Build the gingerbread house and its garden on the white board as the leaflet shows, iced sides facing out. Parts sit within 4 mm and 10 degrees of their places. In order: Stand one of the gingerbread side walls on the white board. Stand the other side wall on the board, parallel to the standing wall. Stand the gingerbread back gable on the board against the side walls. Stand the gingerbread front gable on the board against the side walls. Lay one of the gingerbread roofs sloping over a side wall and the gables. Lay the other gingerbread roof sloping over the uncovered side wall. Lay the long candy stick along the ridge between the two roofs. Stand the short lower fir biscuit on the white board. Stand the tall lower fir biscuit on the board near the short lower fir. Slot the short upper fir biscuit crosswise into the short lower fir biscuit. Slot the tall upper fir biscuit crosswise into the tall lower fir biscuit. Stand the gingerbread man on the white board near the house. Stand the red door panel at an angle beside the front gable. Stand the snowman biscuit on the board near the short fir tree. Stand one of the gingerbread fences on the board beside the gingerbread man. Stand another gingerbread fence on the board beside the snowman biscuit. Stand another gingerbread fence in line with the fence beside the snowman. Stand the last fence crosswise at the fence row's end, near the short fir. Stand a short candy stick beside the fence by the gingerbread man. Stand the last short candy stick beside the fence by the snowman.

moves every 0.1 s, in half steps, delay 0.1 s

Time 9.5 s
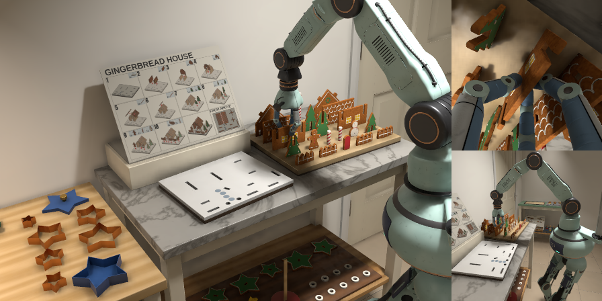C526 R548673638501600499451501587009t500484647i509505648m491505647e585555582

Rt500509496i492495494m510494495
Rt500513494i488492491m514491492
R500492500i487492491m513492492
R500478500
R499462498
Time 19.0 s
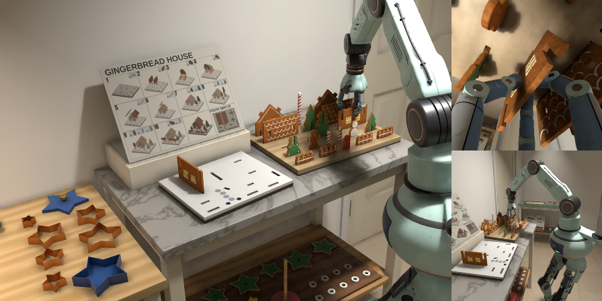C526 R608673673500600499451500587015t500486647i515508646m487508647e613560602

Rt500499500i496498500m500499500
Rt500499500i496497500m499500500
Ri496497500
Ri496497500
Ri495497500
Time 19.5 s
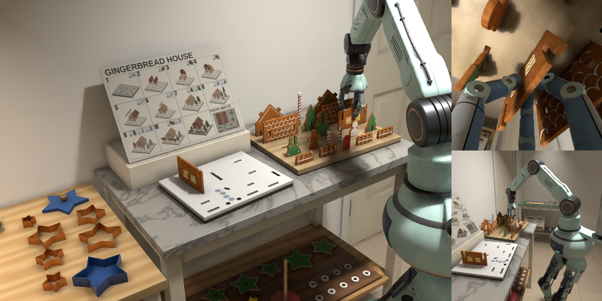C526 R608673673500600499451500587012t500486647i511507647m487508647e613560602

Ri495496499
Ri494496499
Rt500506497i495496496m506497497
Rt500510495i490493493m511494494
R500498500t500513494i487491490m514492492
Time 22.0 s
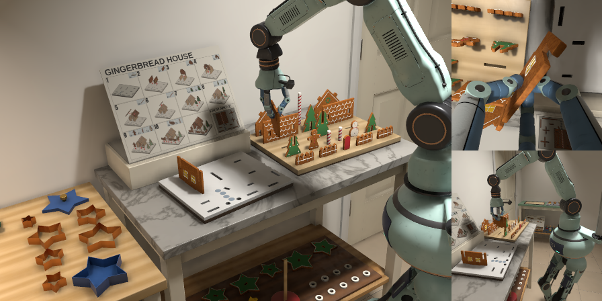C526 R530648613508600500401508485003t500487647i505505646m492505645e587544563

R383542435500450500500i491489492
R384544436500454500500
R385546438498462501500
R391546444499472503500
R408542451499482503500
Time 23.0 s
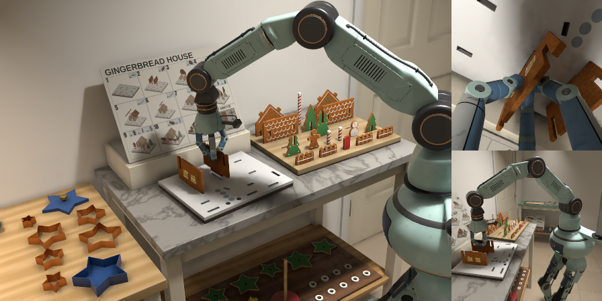C526 R487669588507600504419508441003t500487647i505505646m492505645e556567559

hold
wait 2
R498502501501500502500t501513493i492488492m505494496
R498504501502500503500
R500506500
R500510500
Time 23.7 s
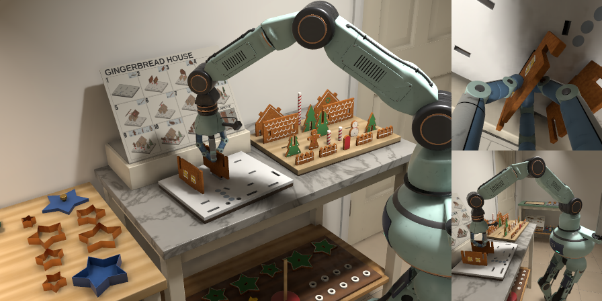C526 R486670588505600504419507442003t500487647i505505646m492505644e556567559

R500512500
R500512500
R500510500t501513493i492488493m504495497
R500510500
hold
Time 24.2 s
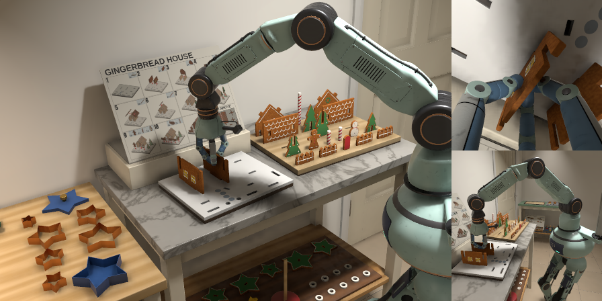C526 R486673588505600505419507442003t500487647i505505646m492505644e556568559

hold
hold
Rt501508496i495493496m502497498
Rt500501500i499499500m500499500
Rt500498500i502501500m499501500
Rt500496500i504502500m497502500
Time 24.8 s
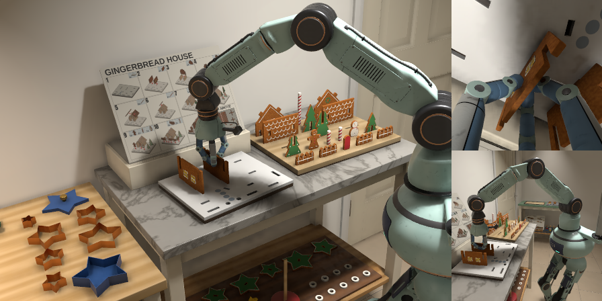C526 R486673588505600505419507442005t500487647i505505646m492506645e555569559

Rt500494499i509504499m494503500
Rt500494499i511505500m494502501
Rt500498500i508503501m495502502
hold
R500494500m498501501
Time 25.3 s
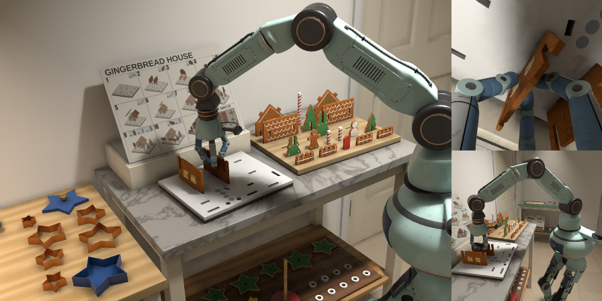C526 R486673588505600505419507442021t500480646i515510646m486508645e555569559

R499476498
R499456498
R499440498
R505430511500506500500
R519426535500516500500
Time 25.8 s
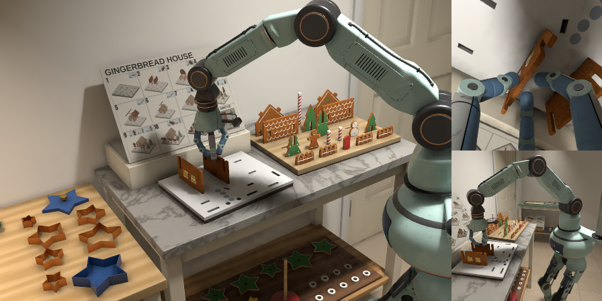C526 R486665588505600505419507442022t500481647i516510647m484509646e558565558

R536430560500530500500t500497500i503501500m497502500
R550442580501548502500
R555458591501562502500i502501500
R559472598499568503500
R558482596499566503500
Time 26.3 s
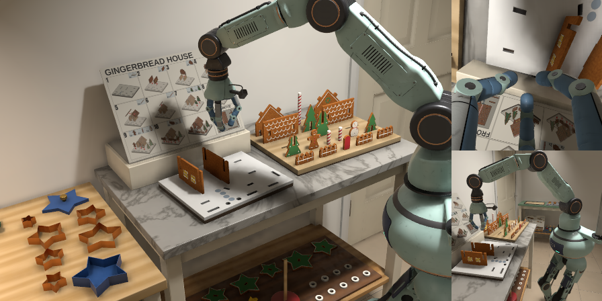C526 R496648605505600503404506474027t500478647i519511647m482511646e566558564

R561488596501568502500
R561496596501568502500
R560500595501566504500
R561502596501566504500
R561506596501566502500
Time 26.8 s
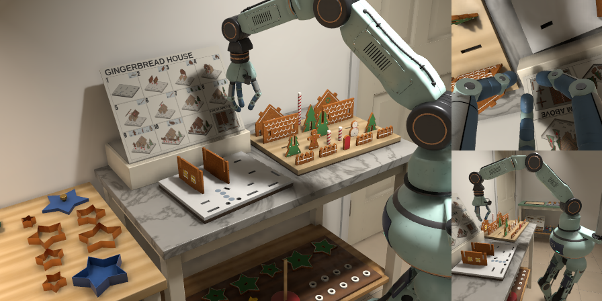C526 R512645631503600500407503537028t500478647i519511647m481511647e574559576

R562510601501568502500
R562512601501562504500
R560514595501552504500
R551516582501534502500
R537522562502518499500
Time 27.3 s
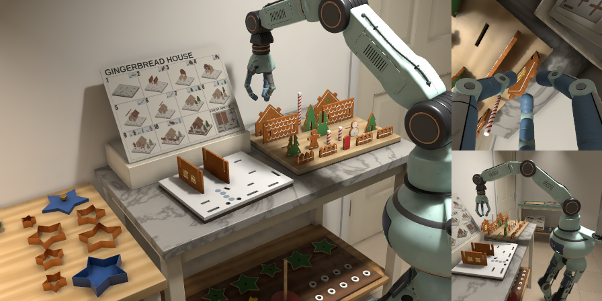C526 R528648658500600498443501582028t500478647i519511647m481511647e579567591

R521526534502508499500
R509524513
R503514505
hold
hold
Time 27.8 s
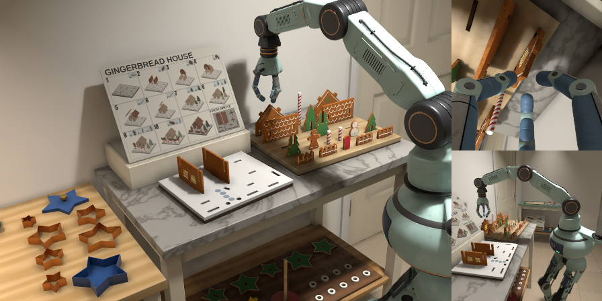C526 R534653668500600499451501587028t500478647i519511647m481511647e581572597

hold
R499520498
R501540497
R500546500
R500540500
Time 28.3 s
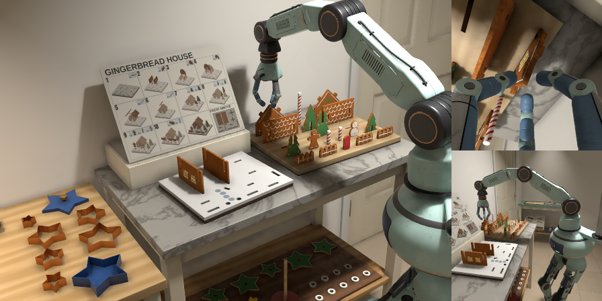C526 R534659667500600499451501587028t500478647i519511647m481511647e580573597

R500534500
R499526498t500505500i496497500m504497500
R500514500
Rt500505500i495497500m504497500
R500500500t500505500i495497500m504497500
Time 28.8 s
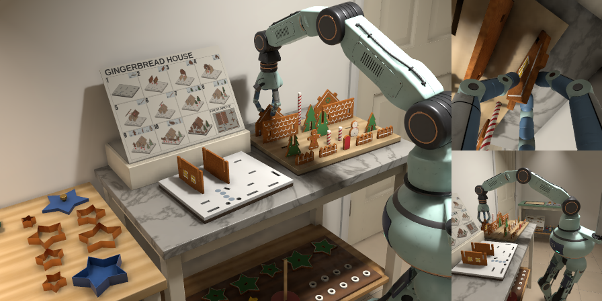C526 R534666667500600499451501587020t500482647i516509647m484509647e579576599

Rt500505500i495497500m504498500
Rt500505500i495497500m505498500
Ri495497500m505498500
Rt500500499i494497500m505497500
Ri494496499m500499499
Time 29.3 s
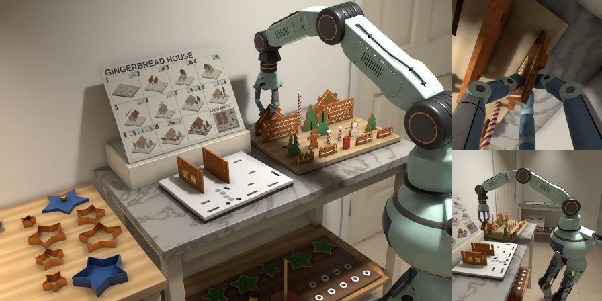C526 R534666667500600499451501587010t500486647i511507648m489507647e579576599

Rt500502499m501498499
Rt500507497i494495495m506496496
Rt500512495i490493492m511493494
R500498500t500514494i487491490m514492492
R500484500m511492493
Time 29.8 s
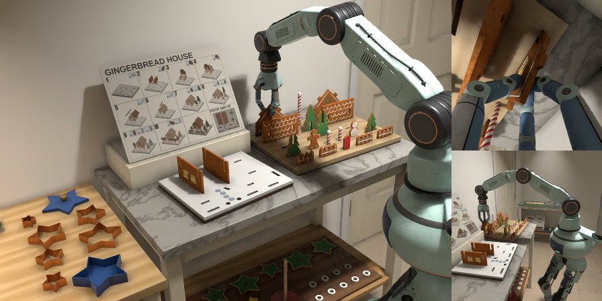C526 R534666667500600499451501587004t500487647i506505646m493505646e579576599

R500466500
R502446499
R499426496500496500500i489490492
R495402479500478500500
R492390460500458500500
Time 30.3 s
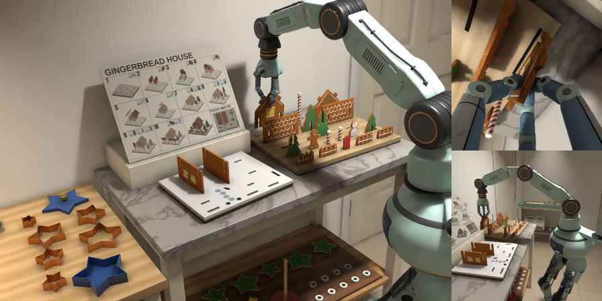C526 R534652667500600499448501585003t500487647i505505646m493505645e581572597

R486402447502442499500
R480426443502432499500
R478442443501428497500
R475452442499428498500
R469462441500430500500
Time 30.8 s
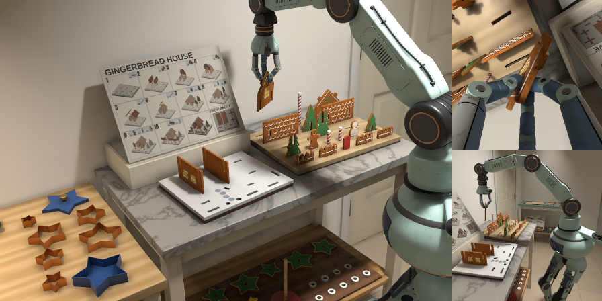C526 R529630652500600501409500541003t500487647i505505646m493505645e583558584

R467468440502430499500t500513493i490490492
R463472438501428497500
R461478439501428497500
R459484441502430499500t500512494i488491492m511492493
R455488438500430500500
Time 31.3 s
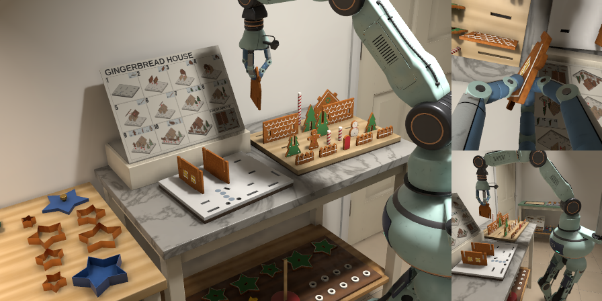C526 R520622635500600502403501475003t500487647i506505646m493505645e582552574

R454492439499428498500
R451494442502428499500
R449498443502430499500
R447502444502430499500
R447508447502428499500
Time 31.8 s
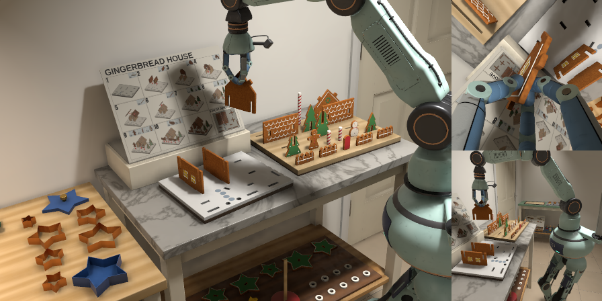C526 R507621619499600503440502420003t500487647i505505646m493505645e578550567

R445510448502428499500
R443512449502428499500
R442516450503428498500
R443518452504430499500
R438524452503428501500
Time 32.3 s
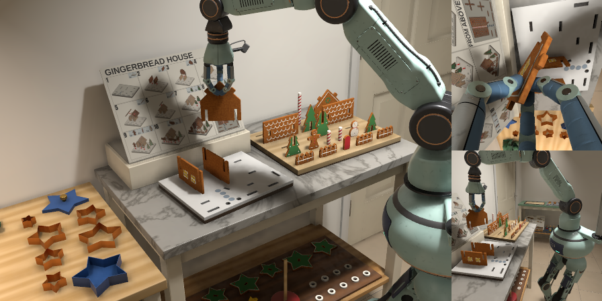C526 R491624605498600505504505400003t500487647i505505646m493505645e571554562

R430534451502430499500
R423546451503436498500
R433554459503454501500
R451556471501474502500
R477546487500488500500
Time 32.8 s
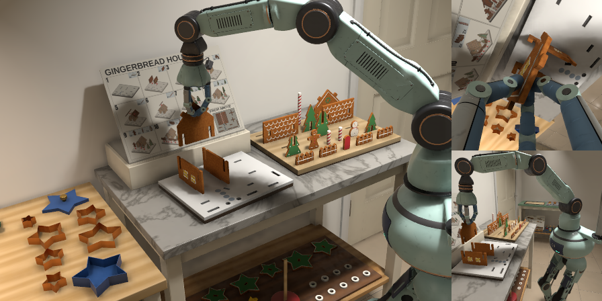C526 R474636592496600505555507417003t500487647i505505646m493505645e559564559

R491536497500496500500
R498518501
hold
R502500499
hold
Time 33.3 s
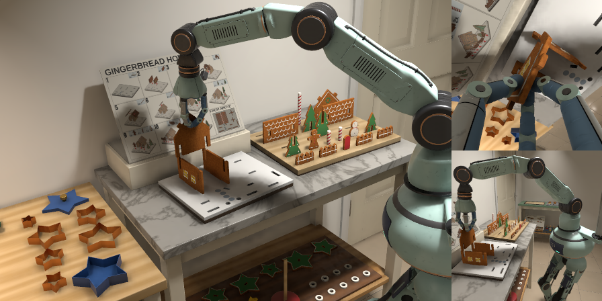C526 R472642591496600505558506419003t500487647i505505646m493505645e556568559

hold
R498500501499500503500
R500504500
R500506500
R500510500500498500500
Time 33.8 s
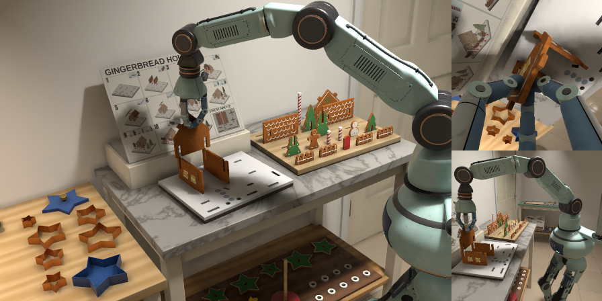C526 R471643591495600505558507419003t500487647i505505646m493505645e556567559

R500512500
R500512500
R500510500
R500510500
R500510500
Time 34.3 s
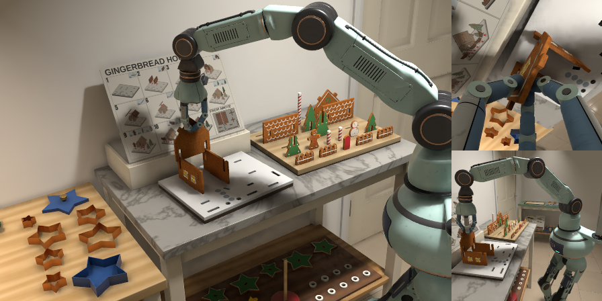C526 R471646591495600505559507419003t500487647i505505646m493505645e556568559

R500512500
R500512500
R500512500
R500510500
R502510499
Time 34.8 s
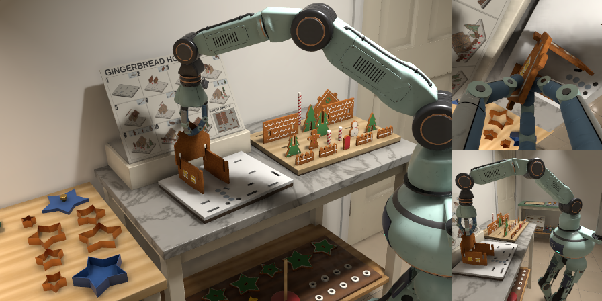C526 R471649591495600505559507419003t500487647i505505646m493505645e555569559

R500510500
R500512500
R500512500
R500510500
R500510500
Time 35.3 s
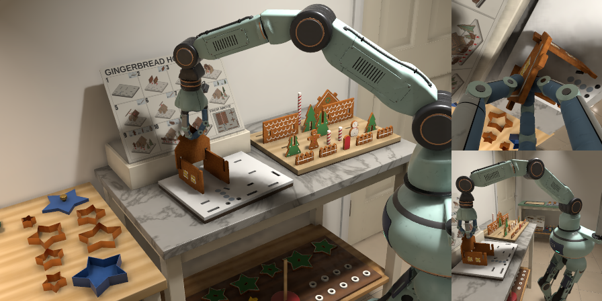C526 R471652591495600505559507419003t500487647i505505646m493505645e555569560

R500512500
R500512500
R500510500
R500510500
R500510500
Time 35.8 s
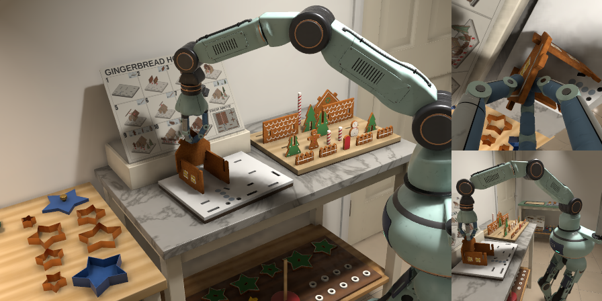C526 R471655591495600505559507419003t500487647i505505646m493505645e554570560

R500510500
R500510500
R500512500
R500512500i489490492
R500512500
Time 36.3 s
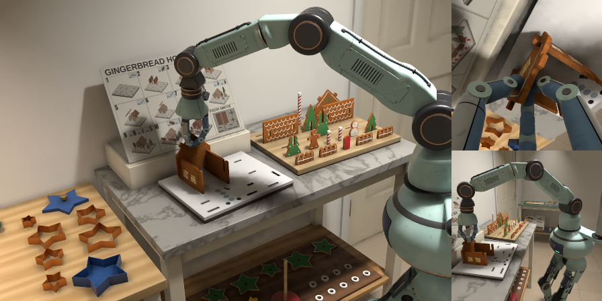C526 R471658591495600505559507419003t500487647i505505646m493505645e554571560

R500510500
R502510499
R502512499
R500512500i488491492
R498510501
